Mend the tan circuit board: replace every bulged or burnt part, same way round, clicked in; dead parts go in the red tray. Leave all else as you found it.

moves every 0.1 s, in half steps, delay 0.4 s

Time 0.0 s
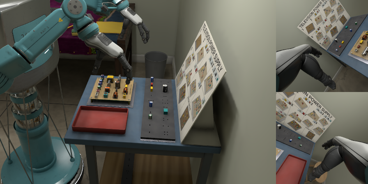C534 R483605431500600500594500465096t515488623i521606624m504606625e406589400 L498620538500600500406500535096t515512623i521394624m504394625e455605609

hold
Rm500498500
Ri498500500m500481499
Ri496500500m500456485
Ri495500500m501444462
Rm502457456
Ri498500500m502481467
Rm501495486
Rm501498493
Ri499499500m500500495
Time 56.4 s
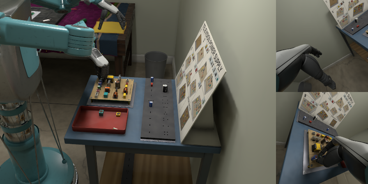C534 R464652501501600500575500434000t516536624i516557625m507545563e456585449 L469620573500600500401500489096t515512623i521394624m504394625e399605616

R500504497t502520492i504480491
R499502499t500507498i501493498
R499500499t500499500i500501500
R499498499t500499500i500501500
R500496497t500499500i500502500
Rt500499500i500502500
Rt500498499
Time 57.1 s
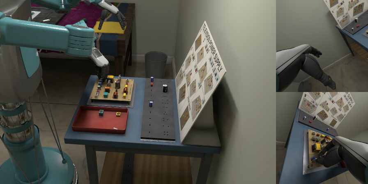C534 R464651501500600500575500434001t516535624i516557625m507545563e456585449 L470620573500600500401500489096t515512623i521394624m504394625e399605616

hold
hold
hold
R500478500t500500501i500501500m500498503e504480499
R499458501500496500500t499501501m500499504e507458499
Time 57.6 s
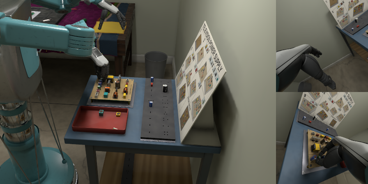C534 R464651500500600500575500434006t516532624i516560626m507545563e456585448 L470620573500600500401500489096t515512623i521394624m504394625e399605616

R500456506500474500500m499499507e507452490
R500466508500450500500m499500504e508456476
R501480510500434500500e506464463
R501492510501426501500i499501500m500500502e505468456
R500500511501424501500e504472452
R501502513500424500500t500499500m500500502e502476451
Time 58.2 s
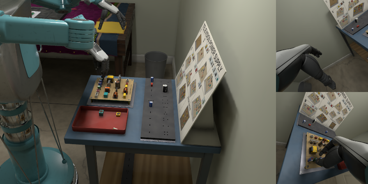C534 R464644501500600500580500440006t515532624i516561626m507544567e457578448 L470620573500600500401500489096t515512623i521394624m504394625e399605616

R501502513500426500500m500500502e500480448
R500502511500430500500m500500502e498482446
R500500508501444501500m500500502e497486459
R500500506501460501500m500500502
R501504504500480500500m500500502
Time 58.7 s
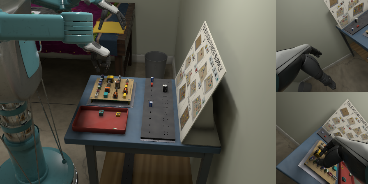C534 R465642504500600500600500501006t515532624i515562626m506544571e458570437 L470620573500600500401500489096t515512623i521394624m504394625e399605616

R501506501500494500500
R500506500
hold
hold
hold
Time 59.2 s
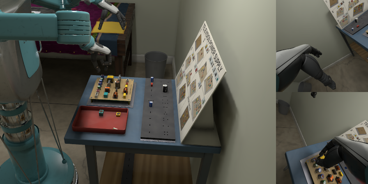C534 R465642506500600500590500544007t515531624i515563626m506544574e458567428 L470620573500600500401500489096t515512623i521394624m504394625e399605616

hold
R500508500
R499516501
R499526501
R500532500
R500528500
R500522500t500503500i500496500
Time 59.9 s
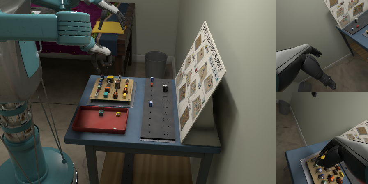C534 R465643506500600500590500544007t515531624i515563626m506544574e458568428 L470620573500600500401500489096t515512623i521394624m504394625e399605616

R500514500t500505500i501494500
R500508500t500505500i501494500
Rt500505500
R500502500t500503499i500495498
Rt501507498i501491497m500500498
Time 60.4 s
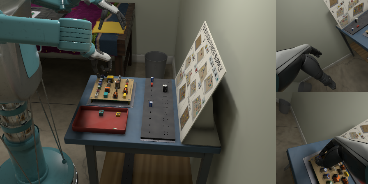C534 R464650506500600500590500544006t515532624i515562626m506544574e458573429 L470620573500600500401500489096t515512623i521394624m504394625e399605616

Rt501509496i502489496m500500497
hold
R500498500t501510497i502489497m500500497
R500494500m500500497e500490500
R500490500m500500497e500488500
R500488500e500488500
R500482500m500500497e500486497
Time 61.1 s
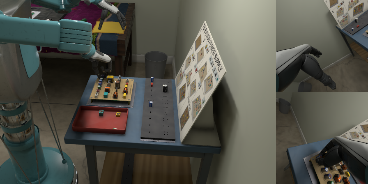C534 R465651506500600500590500544001t515535624i516558626m506544572e458574429 L470620573500600500401500489096t515512623i521394624m504394625e399605616

R500468500e500478494
R502458487501500499500e498470480
R505458465m500500497
R508466439
R513484415
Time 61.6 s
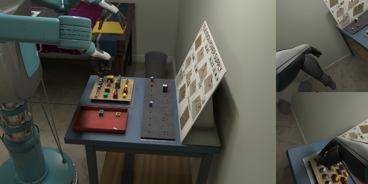C534 R465648506500600500590500544001t515535624i516557626m506544567e458571429 L470620573500600500401500489096t515512623i521394624m504394625e399605616

R516498401m500501498e467490399
R515502397e457488394
R513500398e448490397
R513500398e441492404
R516502398e433498407
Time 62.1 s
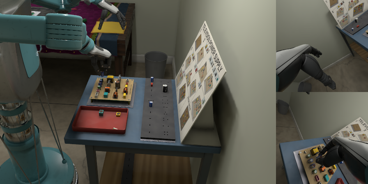C534 R467640492500600501590499544001t515535624i516557626m507544564e455565415 L470620573500600500401500489096t515512623i521394624m504394625e399605616

R516500398e421512406
R515500397e413522412
R515502397e410526423
R515512408e422520442
R511532431
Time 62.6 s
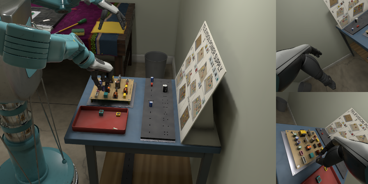C534 R471640464500600501590499544002t515535624i516557626m507545563e440563388 L470620573500600500401500489096t515512623i521394624m504394625e399605616

R507544458
R503544480
R502532496
R500516500
hold
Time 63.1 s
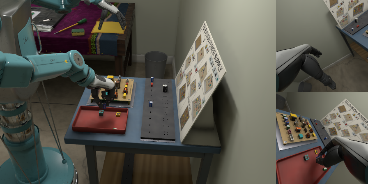C534 R474644442500600501590499544002t515535624i516557626m507545563e420569371 L469620573500600500401500489096t515512623i521394624m504394625e399605616

R500500500
hold
R500502500
R500514500
R500524500t502510497
R500524500
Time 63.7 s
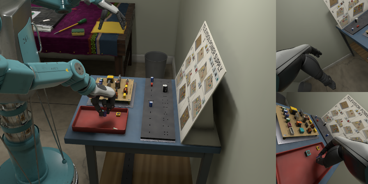C534 R474650440500600501590500544002t515535624i516557626m507545563e420571371 L470620573500600500401500489096t515512623i521394624m504394625e400605616

R500518500t502508498i501492497
R501512501t500503499i500497499
R500508500t500499500i500501500
R500504500i500501500
Rt500498500i500502500
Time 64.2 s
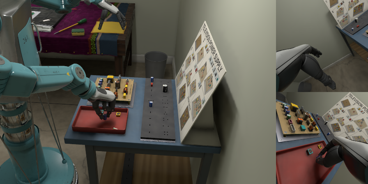C534 R474654440500600500590500544002t515535624i516557626m507545563e421573372 L470620573500600500401500489096t515512623i521394624m504394625e400605616

Rt500498500i500502500
R500500500t500494500i499507500m500500502
Rt500493500i499508500m500501504
Rt500496500m500499506
R500488500i500502499m500497506
R500470500m500499506
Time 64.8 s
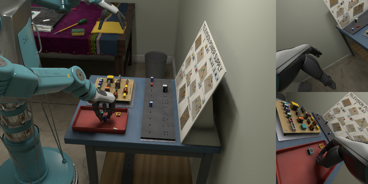C534 R474656440500600500590500544005t515532625i516560626m507545563e422574372 L470620573500600500401500489096t515512623i521394624m504394625e400605616

R505452509m500500505
R512442519t500502500m500501504
R527454540499500501500
R542478567t500506499i500496499m499500500
R555494583t500503500i500498500m499500500
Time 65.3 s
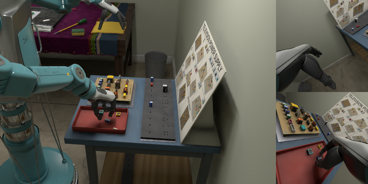C534 R474653440500600501590500544013t515527625i515566625m507543570e421573371 L470620573500600500401500489096t515512623i521394624m504394625e400605616

R556498587i500499500
R556500587t500504499i500497500m500500499
R556500587t500500499i500501500m500500501e566498583
R556500587t500504499i500497499m501500500e559494588
R556498587t500498501i500499501m500500501
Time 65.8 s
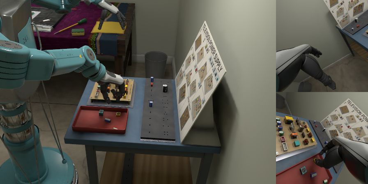C534 R483644453499600500590501544008t515531624i516564625m506544574e433569380 L470620573500600500401500489096t515512623i521394624m504394625e400605616

R556500585t500501500i500498500
R556500585t500504499i500495499m500500498
R558500586t500498500i499500500m500500501
R558500586m500500501
R556500585501498499500e516514595
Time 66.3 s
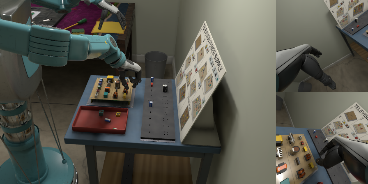C534 R498644477499600500590501544005t515533624i516563625m506544574e450568403 L470620573500600500401500489096t515512623i521394624m504394625e399605616

R552500580i500501500e509514596
R544498566
R532500547
R521504524
R511506509
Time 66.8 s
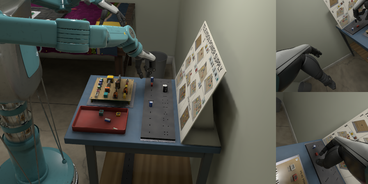C534 R513644499499600500589501545007t515531624i515563625m506543574e458572428 L470620573500600500401500489096t515512623i521394624m504394625e399605616

R504504502
R500502500
hold
hold
hold
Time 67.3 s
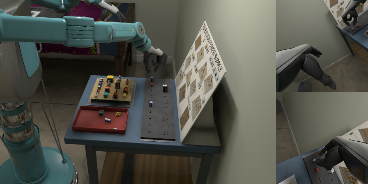C534 R520644510499600500589501545007t515531624i515563625m506544575e458575442 L470620573500600500401500489096t515512623i521394624m504394625e399605616

R500514497
R500530497
R500540497
R500538500
R500528500
